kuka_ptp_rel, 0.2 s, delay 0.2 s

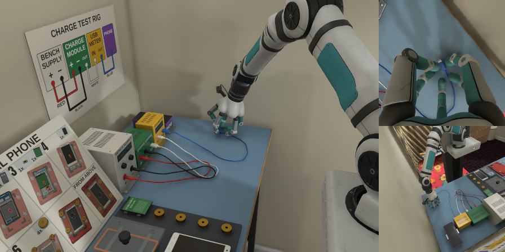R joints 55 50 82 26 36 113, 526 -520 20, 33 -4 -94, -94 13 -33, 28, tips 0 -22 132, 24 -8 147, 13 18 133, -13 18 133, -23 -7 147. Torso joints 647. Base. Camera 272 520 647, 30 -81 -50, -94 -33 -4

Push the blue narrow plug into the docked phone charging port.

PTP_REL {A1 0.02, A2 0.24, A3 -0.10, A4 0.09, A5 -0.12, A6 -0.13}
GRIP(27.6)
